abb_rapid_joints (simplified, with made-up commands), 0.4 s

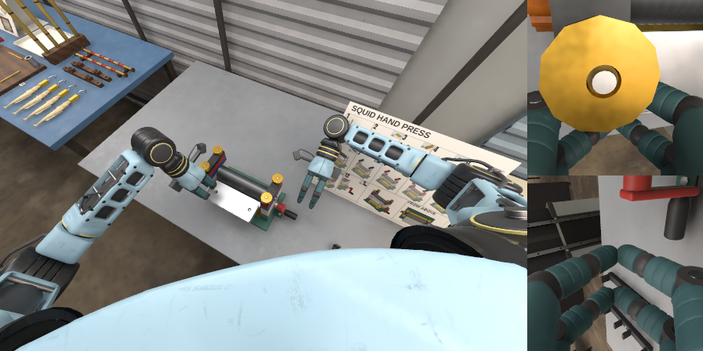R joints 29 50 -52 92 107 -98 70, 296 -180 118, -65 52 -55, 42 -36 -83, 0, tips 18 -5 130, 19 8 130, -19 6 130, -19 -7 130. L joints 28 35 -45 111 57 -95 102, 391 105 117, -8 -24 -97, -64 -73 24, 0, tips 19 7 130, 19 -6 130, -19 -7 129, -19 7 129. Torso joints 841. Base. Camera 117 -14 672, 46 -10 -88, -21 -98 0
T_ROB_R: MoveAbsJ [28.9,50.5,-51.7,92.2,107.4,-98.4,70.5], v10, fine, tool0;
T_ROB_R: g_MoveTo 0.0;
T_ROB_R: Set_thumb [18.2,-4.7,130.1];
T_ROB_R: Set_index [18.6,8.4,130.2];
T_ROB_R: Set_middle [-18.6,5.9,130.1];
T_ROB_R: Set_ring [-18.6,-7.2,130.2];
T_ROB_L: MoveAbsJ [27.7,34.8,-44.8,111.0,57.4,-95.5,101.5], v10, fine, tool0;
T_ROB_L: g_MoveTo 0.0;
T_ROB_L: Set_thumb [18.6,6.8,129.7];
T_ROB_L: Set_index [18.6,-6.3,129.6];
T_ROB_L: Set_middle [-18.6,-6.8,129.3];
T_ROB_L: Set_ring [-18.6,6.5,129.4];
Set_torso [841.1];
Set_base [0.0,0.0,0.0];

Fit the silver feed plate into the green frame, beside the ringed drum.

T_ROB_R: Set_thumb [18.2,-2.8,129.5];
T_ROB_R: Set_index [18.6,5.0,128.9];
T_ROB_R: Set_middle [-18.6,2.4,129.1];
T_ROB_R: Set_ring [-18.6,-3.5,129.0];
T_ROB_L: MoveAbsJ [26.9,34.6,-45.3,109.7,56.6,-93.9,100.5], v30, fine, tool0;
T_ROB_L: Set_thumb [18.6,-25.2,105.7];
T_ROB_L: Set_index [18.6,36.0,90.1];
T_ROB_L: Set_middle [-18.6,34.2,90.8];
T_ROB_L: Set_ring [-18.6,-33.5,96.3];
